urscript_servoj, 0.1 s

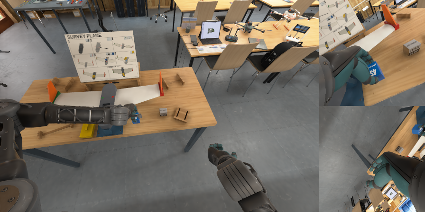R joints 36 36 -51 131 24 -97 -60, 478 -139 193, 75 -45 -48, 0 73 -69, 33, tips 15 23 124, 21 71 126, 4 71 126, -12 71 121. L joints 55 79 -81 127 29 -72 105, 457 353 88, 8 -10 -99, -77 -63 0, 47, tips 15 -16 124, 23 -77 125, 6 -77 125, -10 -42 56. Torso joints 425. Base. Head 31 55. Camera 221 37 719, 49 30 -82, 52 -85 0
servoj([0.6361, 0.6280, -0.8854, 2.2908, 0.4165, -1.6905, -1.0460]) # right
rq_move(167) # right
set_thumb([0.015, 0.023, 0.124]) # right
set_index([0.021, 0.071, 0.126]) # right
set_middle([0.004, 0.071, 0.126]) # right
set_ring([-0.012, 0.071, 0.121]) # right
servoj([0.9531, 1.3721, -1.4169, 2.2202, 0.5042, -1.2538, 1.8337]) # left
rq_move(131) # left
set_thumb([0.015, -0.016, 0.124]) # left
set_index([0.023, -0.077, 0.125]) # left
set_middle([0.006, -0.077, 0.125]) # left
set_ring([-0.010, -0.042, 0.056]) # left
set_torso([0.425])
set_base([0.000, 0.000, 0.0000])
set_head([0.5485, 0.9600])

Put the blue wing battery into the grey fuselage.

rq_move(166) # right
servoj([1.0103, 1.4787, -1.3437, 2.2894, 0.6370, -1.2695, 1.7404]) # left
rq_move(170) # left
set_thumb([0.016, -0.038, 0.120]) # left
set_index([0.022, -0.066, 0.123]) # left
set_middle([0.006, -0.066, 0.122]) # left
set_base([0.000, 0.000, 0.0004])
